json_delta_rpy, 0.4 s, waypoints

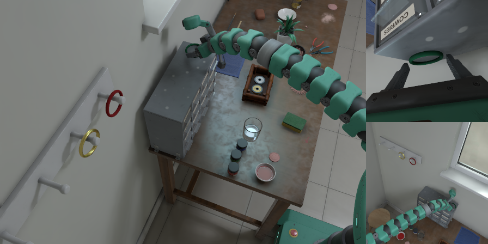R 888 -367 1082, 68 -28 -68, 37 93 0, 86. Camera 534 576 2069, 23 -50 -84, -92 -38 -2

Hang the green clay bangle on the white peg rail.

{"arm": {"position": {"x": 7.7, "y": -3.5, "z": -6.1}, "rotation": {"roll": -0.2, "pitch": -0.4, "yaw": 0.0}}}
